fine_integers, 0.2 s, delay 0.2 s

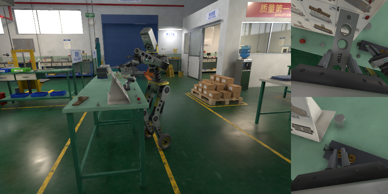R 423 17 45, 68 7 -73, 11 -99 0, 12. L 464 229 221, 23 -10 -97, -41 -91 0, 50. Base. Camera 1352 1662 424, -56 -78 -26, -81 59 -2
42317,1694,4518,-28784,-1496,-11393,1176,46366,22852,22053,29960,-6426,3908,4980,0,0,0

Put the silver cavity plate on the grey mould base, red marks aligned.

42301,1623,4588,-28803,-1495,-11382,2676,46181,22589,22601,30017,-6234,3935,3800,-22,0,-2
